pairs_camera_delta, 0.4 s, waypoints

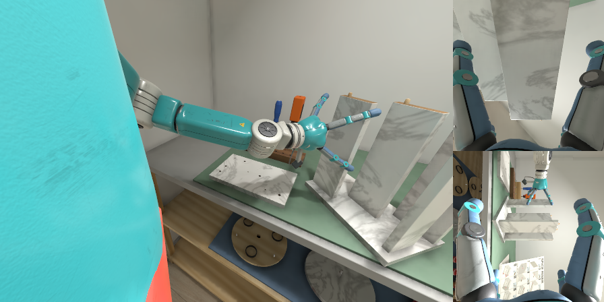R 277 208 101, 9 -49 87, 71 -58 -40, 126, tips 0 -86 115, 86 0 115, 0 86 115, -86 0 115. L 290 -53 431, 97 -12 21, -17 25 95, 126, tips 0 95 107, 96 0 108, 0 -97 108, -96 0 108. Base. Head 59 30. Camera 399, 0 -87 -50

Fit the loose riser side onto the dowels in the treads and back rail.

R: position x=+0 y=+0 z=+0 thumb thumb_x=+0 thumb_y=+0 thumb_z=+0 index index_x=+0 index_y=+0 index_z=+0 middle middle_x=+0 middle_y=+1 middle_z=-1 ring ring_x=+0 ring_y=+0 ring_z=+0 | L: position x=+19 y=-3 z=+4 rotation rx=+0.0 ry=+0.0 rz=+0.1 thumb thumb_x=+0 thumb_y=+1 thumb_z=+0 index index_x=+0 index_y=+0 index_z=+0 middle middle_x=+0 middle_y=+0 middle_z=+0 ring ring_x=+0 ring_y=+0 ring_z=+0 | base forward=+0 left=+0 turn_left=+0.0 | head pan=-0.1 tilt=+0.1
